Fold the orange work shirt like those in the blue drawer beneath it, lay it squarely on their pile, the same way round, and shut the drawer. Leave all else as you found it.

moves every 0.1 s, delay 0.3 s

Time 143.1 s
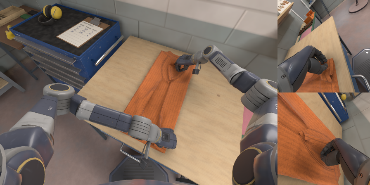C557 R570656390510598517415500553000t516544622i520556624m504557624r488559622l473562610e599585296 L531657276500600507401499513004t515461623i521443625m504442625r487441621l472439609e432598302 E500557

R483499503e491496508 L487500503e488491502
R483498503 L487500502
R483498503 L487499502
R482499503 L487499503t500501500
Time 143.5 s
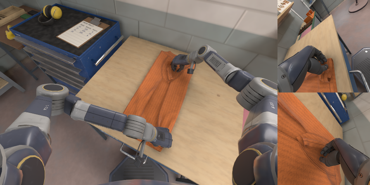C557 R564657391511598517415500553008t515536625i521558626m504558625r488559622l473562610e597585298 L527658277501600507401500513007t515464624i521442625m504442625r487441621l472439609e427597302 E500557

R483499503 L487500503
R482499503 L487500502
R483499503 L488500503
R483499503 L488500503
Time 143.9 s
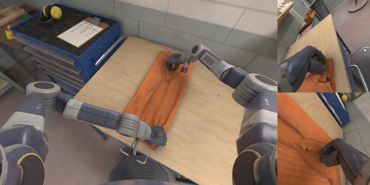C557 R556656393511598517415500553009t515535625i521558626m504558625r488559622l473562610e593584301 L521657279501600507401500513007t515464624i521442625m504442625r487441621l472439609e421593301 E500557

R483499503 L487500503
R483499503 L487500503
R483498503 L487500502
R483498503 L488500503
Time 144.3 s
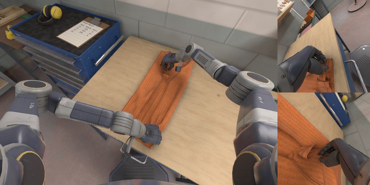C557 R549657395511598517415500553009t515535625i521558626m504558625r488559622l473562610e588584304 L516658280501600507401500513008t515465624i521442625m504442625r487441621l472439609e416590300 E500557

R483499503e486496507 L488500503
R483498502t500498500i500503500m500503500r500502500l500502500 L488499502t500502500i500497500m500498500r500498500l500498500
R484490498 L488494502
R486482493500501500500t500497500i500503500m500503500r500503500l500503500 L489488502t500504500i500496500m500496500r500496500l500496500
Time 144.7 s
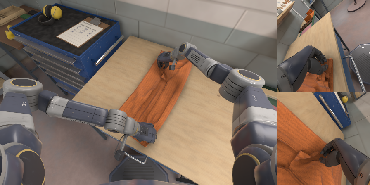C557 R542656397511598517415500553009t515535625i521558626m504558625r488559622l473562610e583584306 L511658282501600507401500513008t515465624i521442625m504442625r487441621l472439609e411586299 E500557

R489478488500503500500t500497500i500503500m500503500r500503500l500503500 L490484503499498500500
R492479484500505501500t500497500i500503500m500503500r500503500l500503500 L490483504499496500500t500504500i500497500m500496500r500497500l500496500
R496479480499507501500t500497500 L489483506499494500500
R499478477498508501500t500497500i500503500m500503500r500503500l500503500e519474497 L488483507499492500500t500503500i500497500m500497500r500497500l500497500
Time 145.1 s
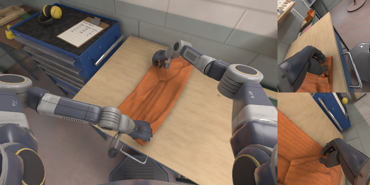C557 R535652397511598517416500554014t515533625i521561626m504561625r488562622l473564610e583580308 L506655283501600507401500513013t515467624i521439625m504439625r487438621l472437609e407580298 E500557

R503479474498508501500e521470494 L488484508498491500500
R507480471499509501500t500497500i500503500m500503500r500503500l500503500e523472490 L489485509498491500500t500503500i500497500m500497500r500497500l500497500
R512482468499509502500e525474485 L491485509498491500500
R516484466498509502500t500497500i500503500m500503500r500503500l500503500 L491486510498491500500t500503500i500497500m500497500r500497500l500497500
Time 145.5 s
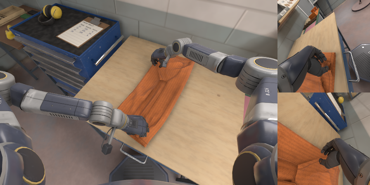C557 R532643389511598515421500562020t515529625i521564626m504565625r488565622l473567610e592571306 L500647286501600505400500504020t515471624i521436625m504435625r487435621l472433609e400574295 E500557

R521487465498509501500m500502500 L492489511499491500500
R523490464498508501500t500498500i500502500m500502500r500502500l500502500e524482477 L494491510499492500500t501503500i500498500m500498500r500498500l500498500
R524492466498507501500e523485475 L495492509499493500500e497492498
R523495470498506501500r500501500e520490476 L495494508499494501500e498491499
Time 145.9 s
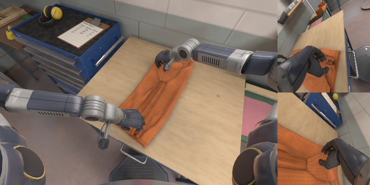C557 R538637376511599512430499572027t515526625i521568626m504568625r488568622l472570610e603559300 L496642291500600502401501490026t514474624i521433625m504432625r487432621l472430609e395569291 E500557

R514497483 L498496505
R504500494 L500500501500499500500
hold
hold
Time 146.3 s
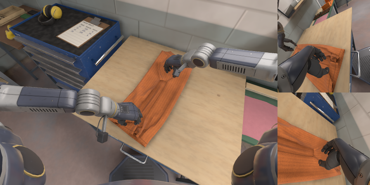C557 R548632361511599509439500579030t515524625i521569626m504570625r488570622l472572610e614551288 L493638296500600500402500479031t515476624i521431625m504430625r487430621l472428609e393565289 E500557

R499499499
hold
L500499498
R500499499 L501499498
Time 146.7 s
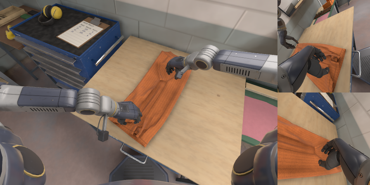C557 R549632360511599508439500579030t515524625i521569626m504570625r488571622l472572610e615551287 L493638296500600500402500478031t515476624i521431625m504430625r487430621l472428609e393566289 E500557

R500499499
hold
R500499499
hold
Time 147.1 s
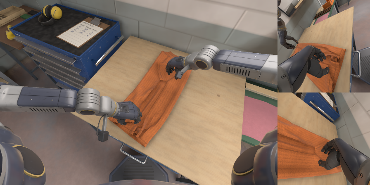C557 R549632360511599508439500579030t515524625i521569626m504570625r488571622l472572610e614551287 L493638296500600500402500478031t515476624i521431625m504430625r487430621l472428609e393566289 E500557

B498502497
B492508488
B483517475
B474526462
B467534451
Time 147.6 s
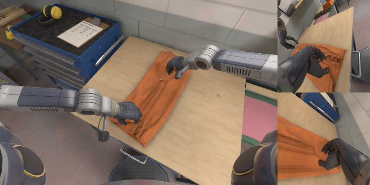C557 R549632360511599508439500579030t515524625i521569626m504570625r488571622l472572610e614551287 L493638296500600500402500478031t515476624i521431625m504430625r487430621l472428609e392566289 E500557

B463540443
B460544438
B458545436
B458545436
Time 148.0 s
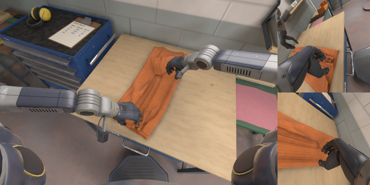C557 R549632359511599508439500579030t515524625i521569626m504570625r488571622l472572610e614551286 L493637295500600500402500478031t515476624i521431625m504430625r487430621l472428609e391566288 E500557

B461542439
B465538445
B470532453
L500500501 B476525464
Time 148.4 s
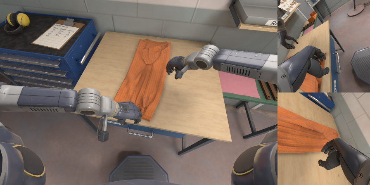C557 R549632360511599508439500579030t515524625i521569626m504570625r488571622l472572610e615551288 L494638296500600500402500478031t515476624i521431625m504430625r487430621l472428609e393566290 E500557

B484516476
B493507489
hold
hold
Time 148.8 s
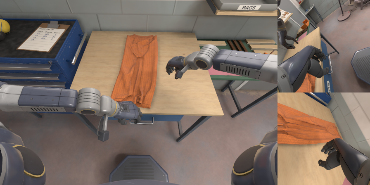C556 R550632361511599508439500579030t515524625i521569626m504570625r488571622l472572610e615551289 L494638297500600500402500478031t515476624i521431625m504430625r487430621l472428609e394566291 E500557

hold
hold
hold
hold
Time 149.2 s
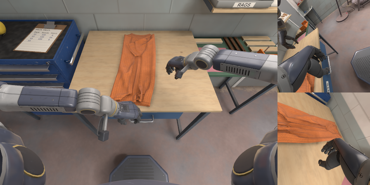C557 R549632360511599508439500579030t515524625i521569626m504570625r488571622l472572610e614551287 L493638296500600500402500478031t515476624i521431625m504430625r487430621l472428609e393566289 E500557

hold
hold
hold
R492500495500502501500 L496500507500495500500t500501500i500499500m500499500r500499500l500499500
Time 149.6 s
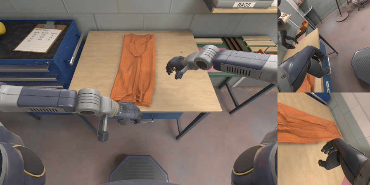C557 R549632360511599508439500579030t515524625i521569626m504570625r488571622l472572610e615551288 L494637296500600500402500478031t515476624i521431625m504430625r487430621l472428609e393566289 E500557

R483501491499504501500t500498500i500502500m500502500r500501500l500502500 L492500515500490500500t500502500i500498500m500498500r500498500l500498500
R478503488498505502500 L489500519500487500500
R478504487498505502500t500497500i500503500m500503500r500503500l500503500 L488500521500486501500i500498500m500498500r500498500l500498500
R477505486498505502500r500502500 L487501523500485501500
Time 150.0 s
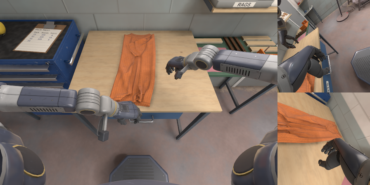C557 R548632359510599508440500580030t515524625i521569626m504570625r488571622l472572610e614551287 L493638297500600500403500475031t515477624i521430625m504430625r487430621l472428609e392566288 E500557

R477507485498506502500t501497500i500503500m500503500r500503500l500503500e491511511 L486502524499484501500t500502500i500498500m500498500r500498500l500498500
R478508483498507502500 L485502525500482501500m500499500
R478509482498507503500t500497500i500503500m500503500r500503500l500503500 L485503525500482500500t500502500i500498500m500498500l500498500
R479510482498507503500t500497500 L484504524500482500500m500499500
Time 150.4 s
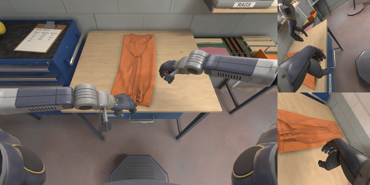C557 R538634354508600504446501584036t514522624i521572626m504573625r487573622l472575610e612556291 L488638307499600499411499455035t515478624i521428625m504428625r487427621l472425609e389569284 E500557

R481511481498507502500t500497500i500503500m500503500r500503500l500503500 L483504524500481501500t500502500i500498500m500498500r500498500l500498500e499509496
R483512480497507502500t500497500 L483504523500481501500
R485512480497507502500i500502500m500502500r500502500l500502500e491516506 L484505522499482501500t500503500i500498500m500498500r500497500l500498500
R486512481498506501500e490515506 L484509520499483501500
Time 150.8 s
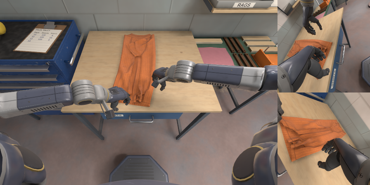C557 R529639347504600500456502590042t515519624i521576626m504576626r487576622l472578610e609563295 L481640319499600498426498433039t515480624i521426625m504426625r487426621l472423609e388574280 E500557

R488513481499505500500t500498500i500501500r500502500l500501499e489517505 L484512519499484501500t500503500i500497500m500497500r500497500l500497500
R490514481499505500500t500499500r500501500e489517504 L485515517499484501500m500498500
R491514481499505499500t500499500i500501500m500501500r500501500l500501500 L486517515499485501500t500502500i500498500m500498500l500498500
R493514483499505499500 L487517512499487501500
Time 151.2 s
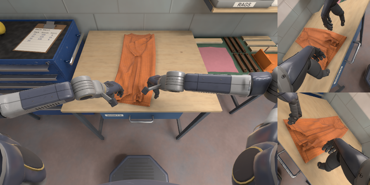C557 R521644338501600496465504594047t515516624i521578626m504578626r487578622l472580610e604571297 L473642329498600496448496415044t515483624i521424625m504424625r487423621l472421609e388578278 E500557

R495512486499504500500 L489514510500490501500m500499500
R498506491499502500500 L494508505500494501500
L498502501
R500500499
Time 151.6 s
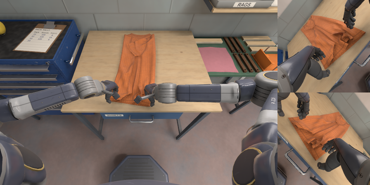C557 R517650330502600494473506596049t515515624i521579626m504579626r487579622l472582609e600579298 L467650336498600493469493405048t515485624i521421625m504421625r487421621l472419609e390585277 E500557

R500500499
hold
hold
L501499499
R501500499 L501499500
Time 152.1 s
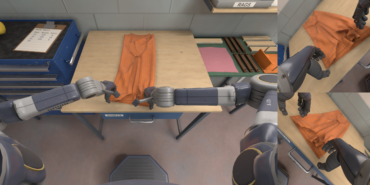C557 R517652328502600493474507596049t515515624i521579626m504579626r487580622l472582609e599581298 L465652338498600493474493404049t515485624i521421625m504421625r487421621l472419609e391587277 E500557

hold
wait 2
Le502508496
Le506525486
Le510536480
